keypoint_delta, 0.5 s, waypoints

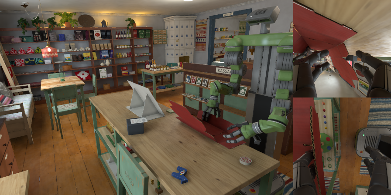R 479 591 1338, -10 99 -6, 86 12 49, 119, tips 18 -67 146, 18 67 147, -18 68 147, -18 -68 147. L 447 534 955, -64 52 56, -60 11 -79, 65, tips 18 41 142, 18 -41 143, -18 -41 143, -18 41 142. Base. Camera 607, -1 29 96, 100 5 0

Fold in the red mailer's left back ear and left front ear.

R486504414494493497485505491t500501501i500500500m500500500r500501500 L475482517541556475574581457t500500500i500500500m500500500r500501500 B500500500
